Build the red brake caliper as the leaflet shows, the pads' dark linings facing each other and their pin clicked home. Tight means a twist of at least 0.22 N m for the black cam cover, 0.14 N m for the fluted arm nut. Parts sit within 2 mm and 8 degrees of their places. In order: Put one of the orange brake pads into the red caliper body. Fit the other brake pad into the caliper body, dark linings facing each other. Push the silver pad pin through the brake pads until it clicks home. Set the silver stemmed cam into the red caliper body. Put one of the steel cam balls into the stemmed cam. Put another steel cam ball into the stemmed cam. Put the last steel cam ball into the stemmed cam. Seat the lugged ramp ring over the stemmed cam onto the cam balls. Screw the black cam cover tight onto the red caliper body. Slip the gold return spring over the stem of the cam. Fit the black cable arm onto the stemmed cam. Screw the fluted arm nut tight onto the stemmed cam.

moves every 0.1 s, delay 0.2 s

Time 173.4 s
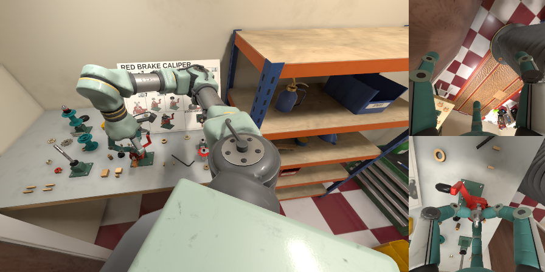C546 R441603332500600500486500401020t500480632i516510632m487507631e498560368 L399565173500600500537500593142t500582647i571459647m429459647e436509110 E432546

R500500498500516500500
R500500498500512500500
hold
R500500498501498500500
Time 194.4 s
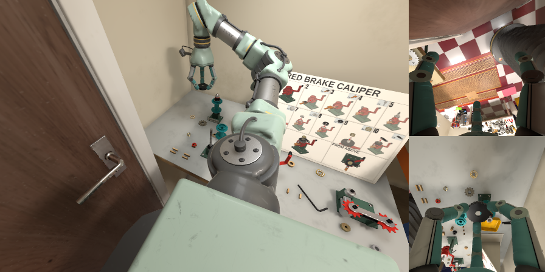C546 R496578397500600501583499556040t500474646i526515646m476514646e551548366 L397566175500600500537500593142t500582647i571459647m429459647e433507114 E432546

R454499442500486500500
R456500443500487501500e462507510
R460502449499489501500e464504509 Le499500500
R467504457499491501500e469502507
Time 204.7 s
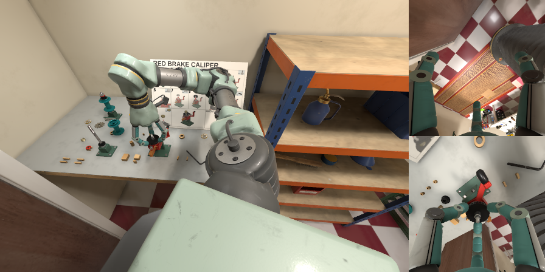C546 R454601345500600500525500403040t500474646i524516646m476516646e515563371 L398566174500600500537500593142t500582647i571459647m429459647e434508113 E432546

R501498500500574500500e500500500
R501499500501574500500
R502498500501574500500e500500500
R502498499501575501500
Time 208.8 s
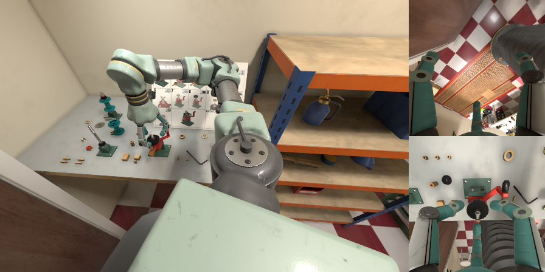C546 R454599345500600500592500460055t500465646i531518646m470518646e517553372 L398566174500600500537500593142t500582647i571459647m429459647e434508113 E432546

R501498498500423500500
R501499498500422500500
R501499498500422500500
R501499498500422500500
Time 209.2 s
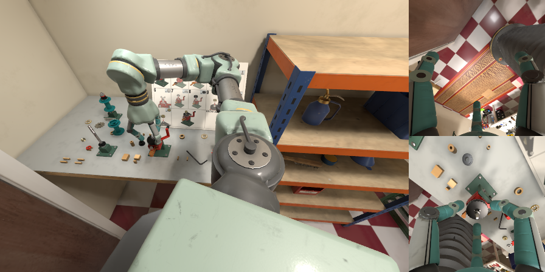C546 R454599345500600500591500541055t500465646i531518646m470518646e517551372 L398566174500600500537500593142t500582647i571459647m429459647e434508113 E432546

R501499498500422500500
R501499499500422500500
R501499499500422500500
R501498499500422500500
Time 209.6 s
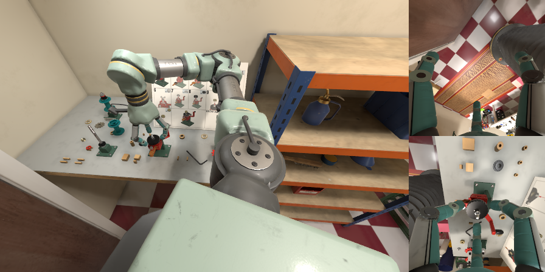C546 R454599344500600500531500595055t500465646i531518646m470518646e518549372 L398566174500600500537500593142t500582647i571459647m429459647e434508113 E432546

R502499499500422499500
R501500499500422500500
R501502499500426500500
R501505499500446500500
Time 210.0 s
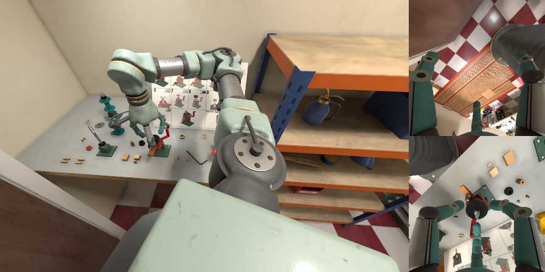C546 R454599344500600500450500586055t500465646i531518646m470518646e518548372 L398566174500600500537500593142t500582647i571459647m429459647e434508113 E432546

R501507499500468500500
hold
R501503498
hold
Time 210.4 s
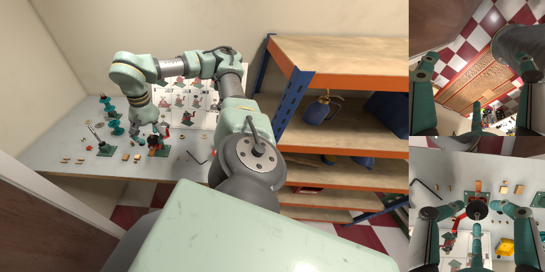C546 R454600345500600500412500547055t500465646i531518646m470518646e519547372 L398566174500600500537500593142t500582647i571459647m429459647e434508113 E432546

hold
hold
Rt500504500i497498500m503498500
Rt500505500m504498500
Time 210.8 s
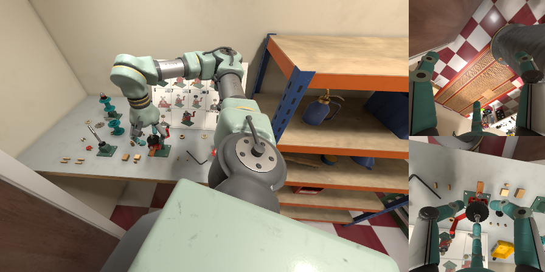C546 R454601344500600500410500544055t500465646i531518646m470518646e519548372 L398566174500600500537500593142t500582647i571459647m429459647e434508113 E432546

Rt500505500i497498500m504498500
Rt500505500i496498500m504498500
Rt500505500i497498500m504498500
Rt500505500i497498500m504498500
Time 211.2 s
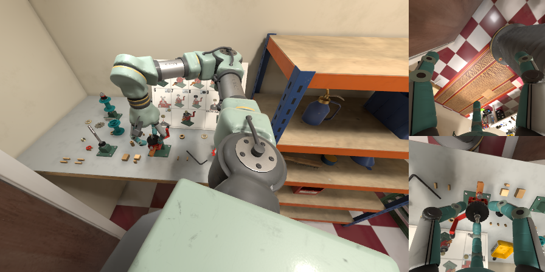C546 R454601344500600500410500544045t500471646i527516646m474515646e519548372 L398566174500600500537500593142t500582647i571459647m429459647e434508113 E432546

Rt500499500i496498500m499500500
Rt500503499i497498499m504497499
Rt500508497i492495497m509494496
Rt500512495i487492494m514492494
R501499499500504500500t500512496m514492494
R500498499500524500500
R500498499500546500500
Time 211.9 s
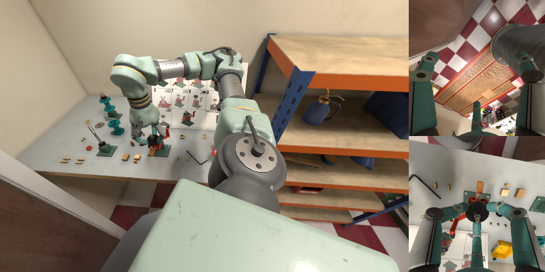C546 R454601344500600500410500544040t500473646i525514646m476514646e519548372 L398566174500600500537500593142t500582647i571459647m429459647e434508113 E432546

R500498499500565500500
R500498498501574500500
R500498498501577500500e496503500
R499498499501578500500
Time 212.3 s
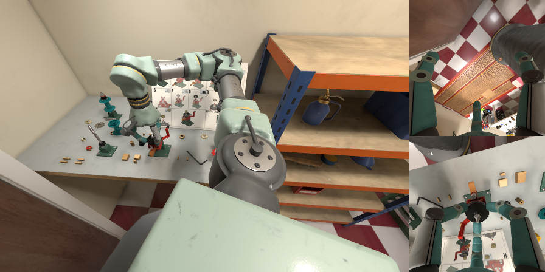C546 R454601344500600500448500585040t500473647i525514646m476514646e518549372 L398566174500600500537500593142t500582647i571459647m429459647e434508113 E432546

R500498499500578500500
R500499499500578500500i487495496m511489495
R500498499500578501500
R500498499501578501500
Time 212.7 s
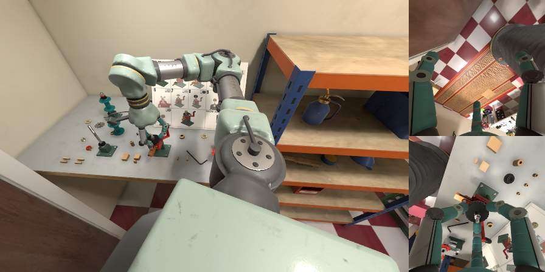C546 R454601344501600500518500598040t500473647i525514646m476514646e518550372 L398566174500600500537500593142t500582647i571459647m429459647e434508113 E432546

R500498499501578500500
R500498499501578500500i489493495m514492494
R500499499500578500500
R500498500500578500500
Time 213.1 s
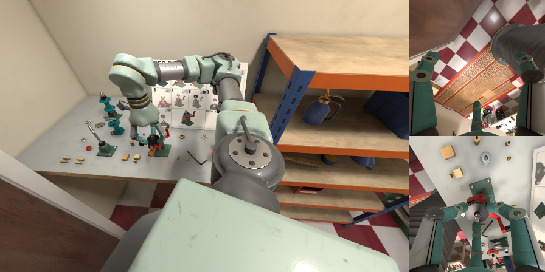C546 R454601345500600500590500543040t500473647i524515646m475514646e517552372 L398566174500600500537500593142t500582647i571459647m429459647e434508113 E432546

R501498500500578500500
R501498500500578500500t500510496i490493496m512492495
R501499499501578500500t500511496i488492495m513491494
R501499499501578500500i487494495
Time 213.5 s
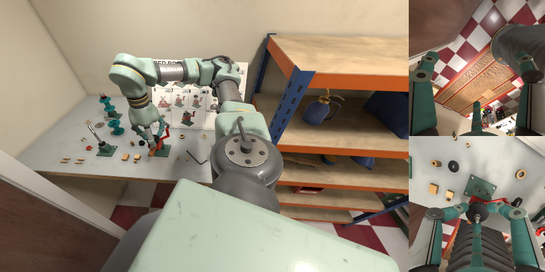C546 R454601345500600500593500462039t500474646i524513646m475515646e517555372 L398566174500600500537500593142t500582647i571459647m429459647e434508113 E432546

R501498499501578500500t500510496m513490494e497506500
R501498499500578500500t500509497i489494496m511491496
R501498499500578500500t500507497i491495496m510492496
R501498499500578500500i492495497m509493497
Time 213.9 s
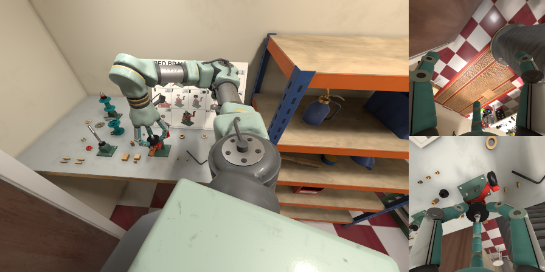C546 R454601345500600500534500406040t500474646i524515646m475514646e517557372 L398566174500600500537500593142t500582647i571459647m429459647e434508113 E432546

R501498499501578500500m509493496
R501498498501578500500i490495496m510493496
R501498498501578500500t500509497i488494495m511492495
R501498498500578500500t500510497i487493495m512491495
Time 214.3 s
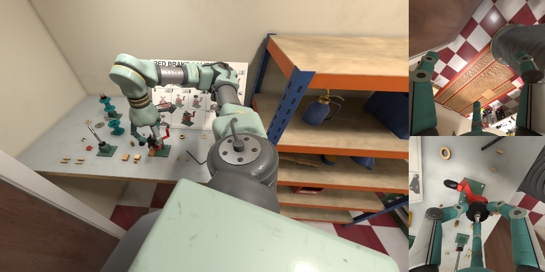C546 R454601345500600500462500407040t500473646i525515646m476515646e516559372 L398566174500600500537500593142t500582647i571459647m429459647e434508113 E432546

R501498498500578500500t500511496
R501498498500574500500i487493495
R501498498500555500500
hold
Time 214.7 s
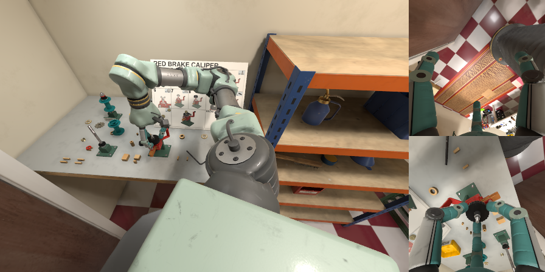C546 R454601345500600500406500466040t500473646i525514646m476514646e515563371 L398566174500600500537500593142t500582647i571459647m429459647e434508113 E432546

hold
hold
hold
hold
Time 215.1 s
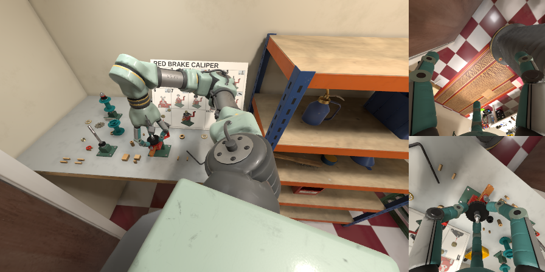C546 R454601345500600500400500503040t500473646i525514646m476514646e515565371 L398566174500600500537500593142t500582647i571459647m429459647e434508113 E432546

Rt500506498i493497498m506495498
Rt500499500i499500500m501500500
Rt500498500i501501500m499501500
Rt500498500i502501500m498501500
Rt500497500i503502500m497502500
Rt500494500i505503500m495502500
Ri503502500
Ri502501500
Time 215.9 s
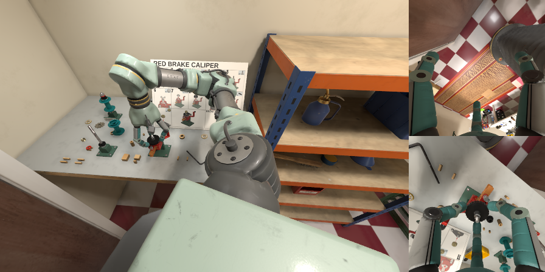C546 R454601345500600500400500503049t500468647i529517647m472517647e515565371 L398566174500600500537500593142t500582647i571459647m429459647e434508113 E432546

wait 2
R500497499
R500495499
R500492499501488500500
R501492499500466500500
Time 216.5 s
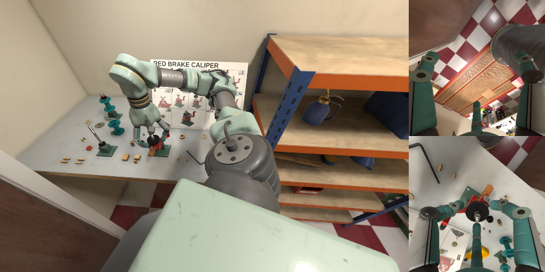C546 R454601345500600500400500503055t500465647i530518647m469517647e515565371 L398566174500600500537500593142t500582647i571459647m429459647e434508113 E432546

R501493499500444500500
R501495499500430500500
R500497499500424500500
R500498499500423500500
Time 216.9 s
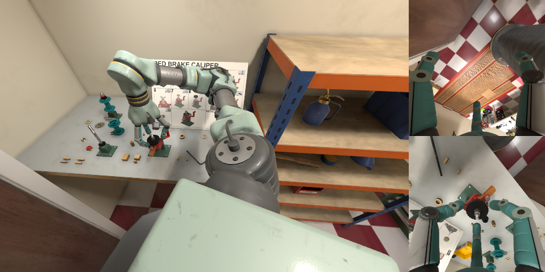C546 R454599345501600500405501468055t500465647i530517647m469517647e515561372 L398566174500600500537500593142t500582647i571459647m429459647e434508113 E432546

R500498499500422500500
R500498499500422500500
R500499499500422500500
R500499499500422500500
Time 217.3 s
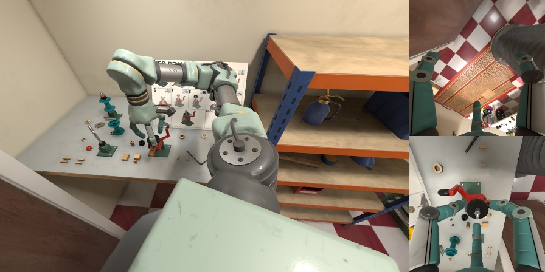C546 R454599345501600500460500408055t500465647i530517647m469517647e516558372 L398566174500600500537500593142t500582647i571459647m429459647e434508113 E432546

R500499498500423500500
R500499498500423500500
R500499498500422500500
R501499498500422500500
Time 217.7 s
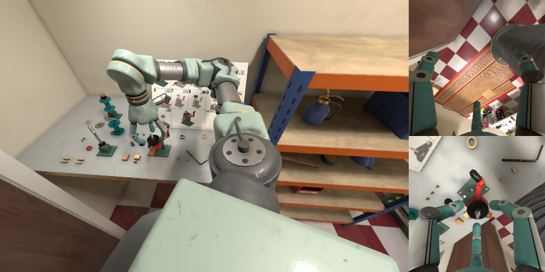C546 R454599345500600500541500409055t500465647i530517647m469517647e516555372 L398566174500600500537500593142t500582647i571459647m429459647e434508113 E432546

R501498498500422500500
R501498498500422500500
R500498498500422500500
R501499498500422500500
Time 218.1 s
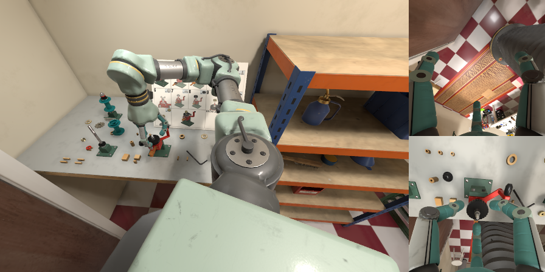C546 R454599345500600500595500469054t500465647i530518647m469517647e517552372 L398566174500600500537500593142t500582647i571459647m429459647e434508113 E432546

R501499498500422500500
R501499498500423500500
R501499498500423500500
R501499498500423500500
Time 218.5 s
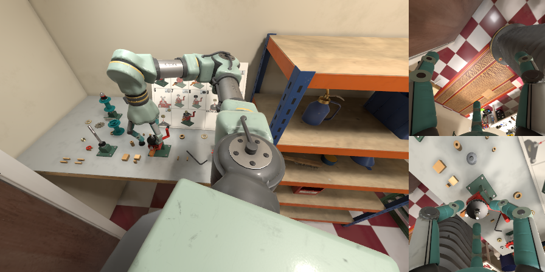C546 R454599345500600500591500541054t500465647i530517647m469517647e517551372 L398566174500600500537500593142t500582647i571459647m429459647e434508113 E432546

R501499498500422500500
R501499499500422500500
R501498499500422500500
R502498499500422499500
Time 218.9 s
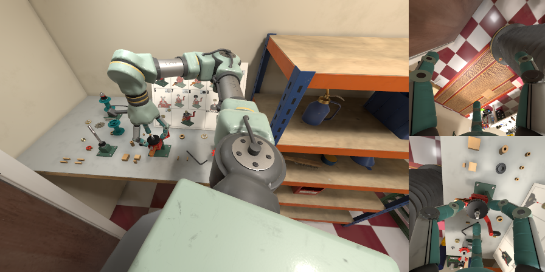C546 R454599344500600500531500595054t500465647i530517647m469517647e518549372 L398566174500600500537500593142t500582647i571459647m429459647e434508113 E432546

R501499499500422500500
R501501499500422500500m500501500
R501504499500435500500
R501506499500457500500
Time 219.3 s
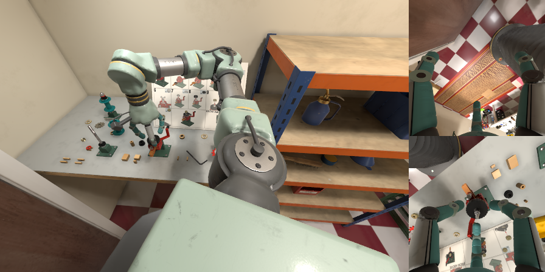C546 R454599345500600500450500586054t500465647i530517647m469517647e518547372 L398566174500600500537500593142t500582647i571459647m429459647e434508113 E432546

R501506499
hold
hold
hold
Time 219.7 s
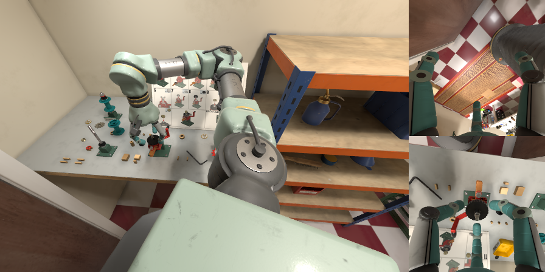C546 R454601345500600500411500545055t500465647i530517647m469518647e519547372 L398566174500600500537500593142t500582647i571459647m429459647e434508113 E432546

hold
Rt500505500i496498500m505497500
hold
Rt500505500i496498500
Rt500505500i496497500m505497500
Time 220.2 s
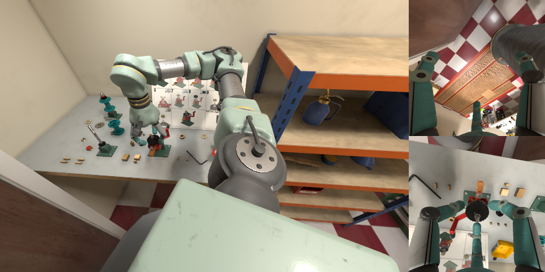C546 R454601345500600500410500544048t500469647i528516647m473516647e519547372 L398566174500600500537500593142t500582647i571459647m429459647e434508113 E432546

Rt500505500i496497500
Rt500501500i499500500m505497500
Rt500504498i495497498m505497498
Rt500508497i489494496m510494496
Rt500509497m510494495
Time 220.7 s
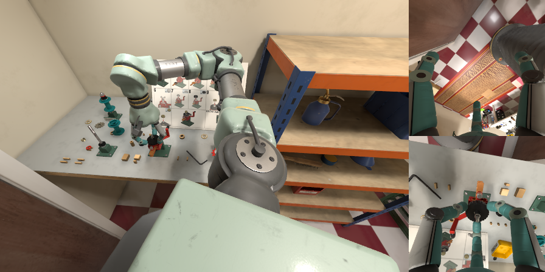C546 R454601345500600500410500544040t500472647i525514647m476514647e519547372 L398566174500600500537500593142t500582647i571459647m429459647e434508113 E432546

hold
R501499498500512500500
R500499498500534500500
R500499498500556500500i490494496m510494496e497502500
R500499498500570500500t500509496i488493495m511493495
R500499498501576500500t500510496i487493494m513492494
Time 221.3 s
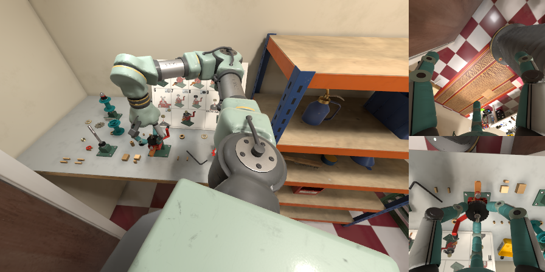C546 R454601345500600500425500566040t500472647i525514646m476514646e519548372 L398566174500600500537500593142t500582647i571459647m429459647e434508113 E432546

R500499498501578500500t500511496i486492494
R500499498501578500500
R499498499500578500500i487493495
R499499499500578501500m513491494
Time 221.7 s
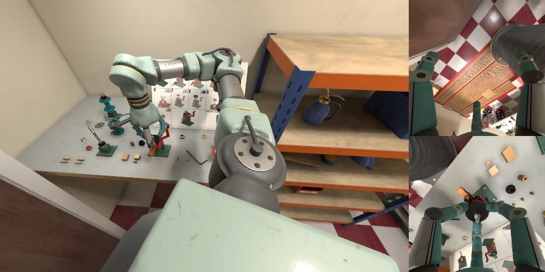C546 R454601344500600500487500599039t500473646i524514646m477515646e518548372 L398566174500600500537500593142t500582647i571459647m429459647e434508113 E432546

R500499499500578501500
R500499499501578500500
R500499499501578500500
R500499500500578500500
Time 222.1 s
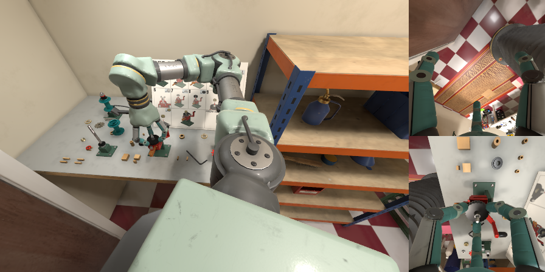C546 R454601344500600500572500569039t500473646i524514646m476514646e518551372 L398566174500600500537500593142t500582647i571459647m429459647e434508113 E432546

R500499500500578500500
R500498500500578501500e498505500
R500498500501578500500
R500499500501578500500
